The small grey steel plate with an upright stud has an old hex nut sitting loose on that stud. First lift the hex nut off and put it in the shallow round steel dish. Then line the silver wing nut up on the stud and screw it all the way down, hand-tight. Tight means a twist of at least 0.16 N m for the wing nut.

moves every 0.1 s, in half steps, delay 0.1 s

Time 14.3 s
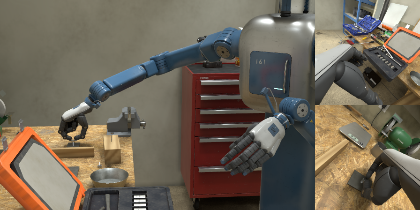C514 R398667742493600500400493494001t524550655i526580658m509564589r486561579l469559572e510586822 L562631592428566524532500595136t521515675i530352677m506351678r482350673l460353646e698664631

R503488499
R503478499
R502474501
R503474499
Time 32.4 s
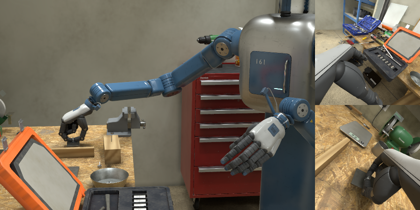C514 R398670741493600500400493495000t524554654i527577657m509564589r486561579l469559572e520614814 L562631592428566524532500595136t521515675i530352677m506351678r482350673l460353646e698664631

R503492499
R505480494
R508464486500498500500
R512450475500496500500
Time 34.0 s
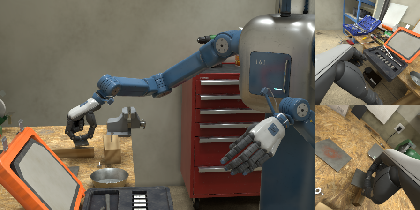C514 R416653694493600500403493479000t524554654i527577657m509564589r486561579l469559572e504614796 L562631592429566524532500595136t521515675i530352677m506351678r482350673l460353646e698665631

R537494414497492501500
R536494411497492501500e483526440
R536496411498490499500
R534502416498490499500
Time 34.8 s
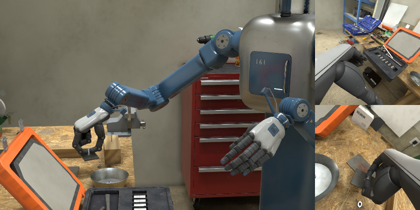C514 R428657660494600499406494468000t524554654i527577657m509564589r486561579l469559572e501625773 L562631592429566524532500595136t521515675i530352677m506351678r482350673l460353646e698665631

R510518483
R505506494
Rt502510495
hold
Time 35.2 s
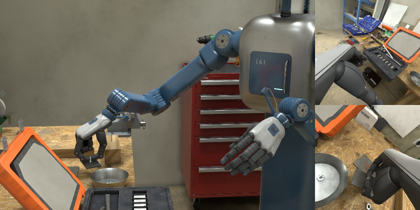C514 R430661656494600498406493467000t524554654i527577657m509564589r486561579l469559572e502627771 L562631592428566524532500595136t521515675i530352677m506351678r482350673l460353646e698665631

R503494499
R503496499500498500500
R500506500
R497518501
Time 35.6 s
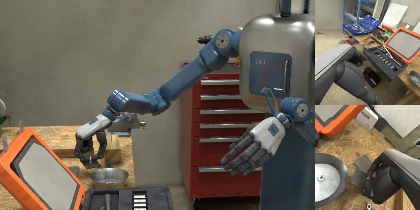C514 R430661656494600498406493467000t524554654i527577657m509564589r486561579l469559572e502627771 L562631592428566524532500595136t521515675i530352677m506351678r482350673l460353646e698665631

R497530501
R500534500
R502530501
R502522501
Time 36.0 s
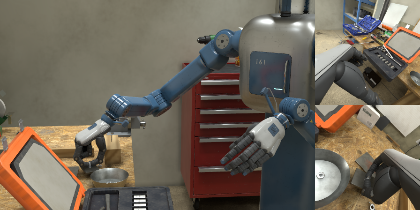C514 R429668656494600498406494466000t524554654i527577657m509564589r486561579l469559572e503629771 L562631592428566524532500595136t521515675i530352677m506351678r482350673l460353646e698665631

R502514501
R502508501
R502504501
R502502501
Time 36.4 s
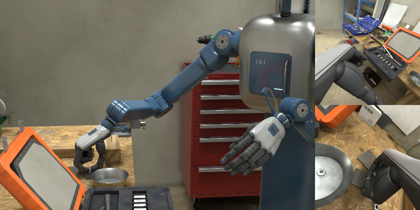C514 R429673656494600498406494466000t524554654i527577657m509564589r486561579l469559572e505631771 L562631592428566524532500595136t521515675i530352677m506351678r482350673l460353646e698665631

R504500500
hold
hold
R502500501
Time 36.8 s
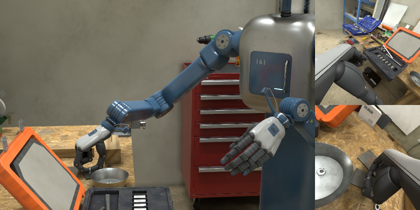C514 R429673656494600498406493466000t524554654i527577656m509564589r486561579l469559572e505631771 L562631592428566524532500595136t521515675i530352677m506351678r482350673l460353646e698665631

R502494501
hold
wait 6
Rt503509495i501492496
Rt501504498i500496498
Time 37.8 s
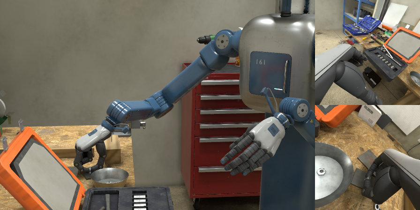C514 R429673656494600498406493466000t524554654i527577656m509564589r486561579l469559572e505631771 L562631592428566524532500595136t521515675i530352677m506351678r482350673l460353646e698665631

Rt499500500i501500500
Rt500499500i501500500
Ri500501500
Rt500500499r501500500l499500500
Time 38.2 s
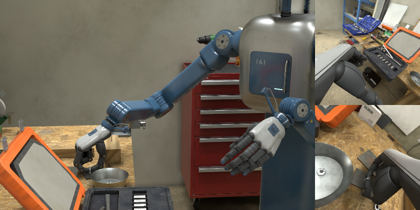C514 R429673656494600498406493466000t524552654i527579657m509564589r486561579l469559572e505631771 L562631592428566524532500595136t521515675i530352677m506351678r482350673l460353646e698665631

Rt500499499i499502499
Rt500495500i499506499m500499502r500499501l500499501
Rt500492501i499508500m500499507r499500505l502498505
Rt500495500i499505500m500497511r499498505l502496506
Rt501500500m500498511r500497509l501498507
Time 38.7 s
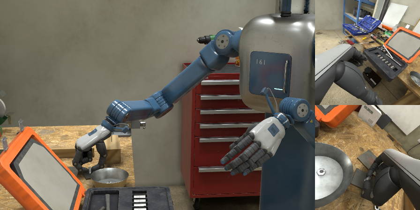C514 R429673656494600498406493466007t524546655i525586656m509563594r486560583l469557575e505631771 L562631592428566524532500595136t521515675i530352677m506351678r482350673l460353646e698665631

Rt500502500m500500503r500498507
Rm499500503r500501505l501500503
R503492499m499500503r500500503l501500502
R502480501r500500503l501500503
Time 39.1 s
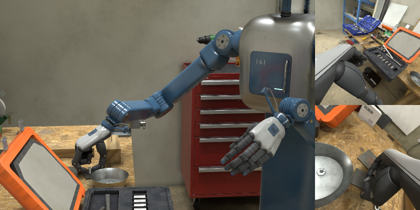C514 R429673656494600498406493466006t524547654i525587656m509561602r486558591l470555581e505631771 L562631592428566524532500595136t521515675i530352677m506351678r482350673l460353646e698665631

R502462501m500501503r500499502
R503442503t500499500i500501500l500500502
R512444523501510498500t500495500i499504500r500499501
R522462554502522495500t500494500i499504500
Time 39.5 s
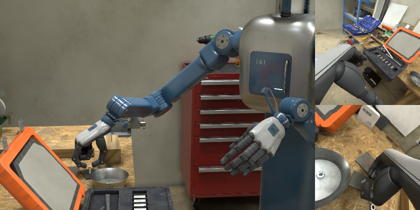C514 R429664657494600497406493467007t524546654i525588656m509562605r486557593l470555584e503628772 L562631592428566524532500595136t521515675i530352677m506351678r482350673l460353646e698665631

R529486571501530492500
R530496575503530493500
R526500563503526493500i500501500
R519500546503518493500
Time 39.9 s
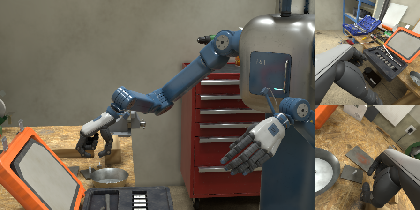C514 R434661670497600498401497485014t524541654i524591656m509562605r486557594l470555584e506629778 L562631592428566524532500595136t521515675i530352677m506351678r482350673l460353646e698665631

R513500525504510495500
hold
R503498503
hold
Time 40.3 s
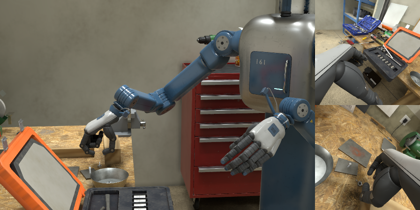C514 R437662676500600499400500494015t524541654i525592657m509562605r486557594l470555584e508629781 L562631592428566524532500595136t521515675i530352677m506351678r482350673l460353646e698665631

hold
hold
R504514500500496500500e499496506
R504530500500490500500
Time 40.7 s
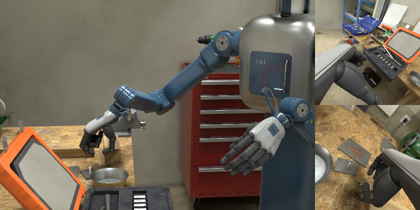C514 R437663676500600500400500493015t524541654i525592657m509562605r486557594l470555584e508629781 L562631592428566524532500595136t521515675i530352677m506351678r482350673l460353646e698665631

R504544502500490500500
R504548502
R504542500
R504530500
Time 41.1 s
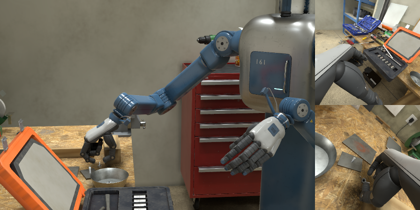C514 R437673676501600500401501488015t524541654i525592657m509562605r486557594l470555585e511630783 L562631592428566524532500595136t521515675i530352677m506351678r482350673l460353646e698665631

R502512501499498502500
R502502501
hold
hold
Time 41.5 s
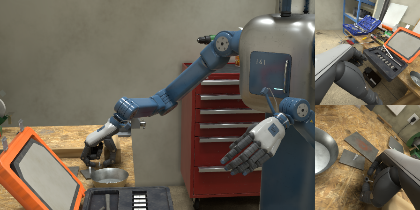C514 R437675676500600500401500487015t524541654i525592657m509562605r486557594l470555585e511631784 L562631592428566524532500595136t521515675i530352677m506351678r482350673l460353646e698665631

R502498501
R502500501
R502502501
R503502499
Rt500504500i500496500
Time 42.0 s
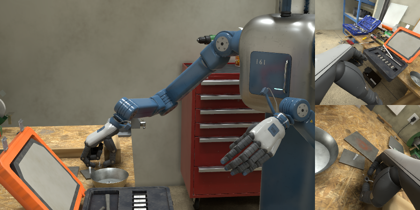C514 R437676676500600500401500487015t524541654i525592656m509562605r486557594l470555585e512631784 L562631592428566524532500595136t521515675i530352677m506351678r482350673l460353646e698665631

Rt500506500i500495500
hold
Ri500495500
Ri500495500
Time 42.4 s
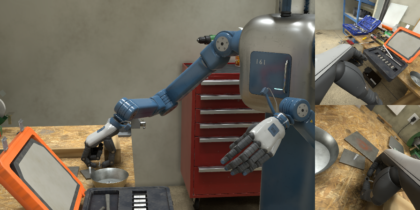C514 R437676676500600500401500487007t524546654i525588656m509562605r486557594l470555585e512631784 L562631592428566524532500595136t521515675i530352677m506351678r482350673l460353646e698665631

Rt500501500i500495500
Rt500503500i500495500
Rt500504500i500495500
R502500501t501500500i500499500
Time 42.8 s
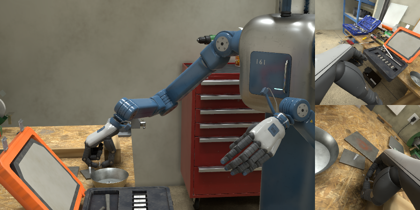C514 R437676676500600500401500487003t524548655i525583657m509562605r486557594l470555585e512631784 L562631592428566524532500595136t521515675i530352677m506351678r482350673l460353646e698665631

Rt501502498i501498498m500500498r500500498l501500498
Rt501503498i501497498m500500495r500500496l501501496
Rr500500496
R504500500t500504499i500496499m500500495r500500496l501501496
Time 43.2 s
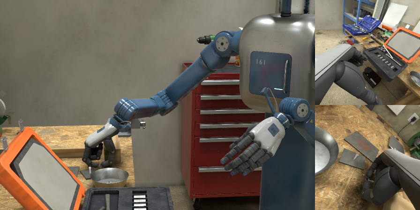C514 R437676676500600500401500487002t524548654i526582656m509562601r486557590l470556581e512631784 L562631592428566524532500595136t521515675i530352677m506351678r482350673l460353646e698665631

Rm500500496r500500496l501501497
Rm500500496r500500496l501501497
R502502501m500500496r499501496l500501497
Rm500500496r499501496l500500497
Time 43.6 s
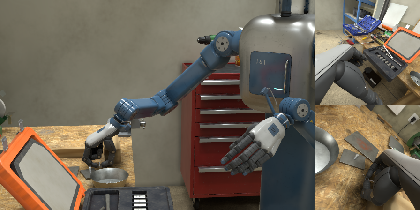C514 R437676676500600500401500487002t524549654i526582656m509562595r486557585l470558577e512631784 L562631592428566524532500595136t521515675i530352677m506351678r482350673l460353646e698665631

Rm500500496r500501496l500501497
Rm500501496r500501496l500501497
hold
Rt501504499m500502498r499502498l500501498
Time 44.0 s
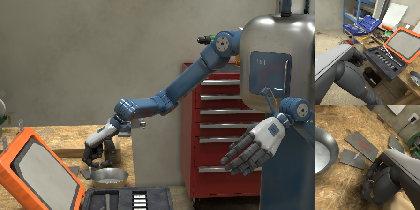C514 R437676676500600500401500487002t524548654i526582656m509563591r486558581l469559573e512631784 L562631592428566524532500595136t521515675i530352677m506351678r482350673l460353646e698665631

R502498501
R502490501
R502482501r500502499
R502478501
R502472501
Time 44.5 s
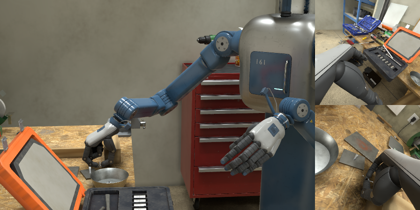C514 R437674676500600500401500487003t524549654i526581656m509564589r486561579l469560572e511630784 L562631592428566524532500595136t521515675i530352677m506351678r482350673l460353646e698665631

R503462499500496500500t501505498i501495498
R500448496500490500500
R498434490500484500500
R496440485500478500500
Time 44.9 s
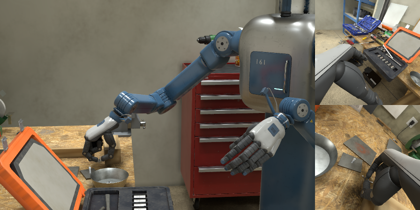C514 R437666676500600500402500482003t525549655i526581657m509564589r486561579l469559572e508627784 L562631592428566524532500595136t521515675i530352677m506351678r482350673l460353646e698665631

R495462482500470500500
R492484479498466499500
R491492476498466499500
R490496474498464499500
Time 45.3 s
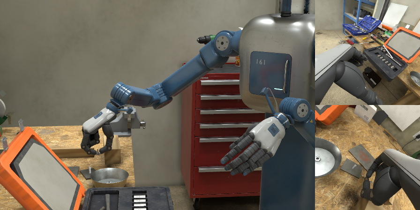C514 R435659671500600501408500461003t525549655i526581657m509564589r486561579l469559572e504621786 L562631592428566524532500595136t521515675i530352677m506351678r482350673l460353646e698665631

R489498471498464499500
R489498471497466501500
R489498471496466500500
R489500471496464500500
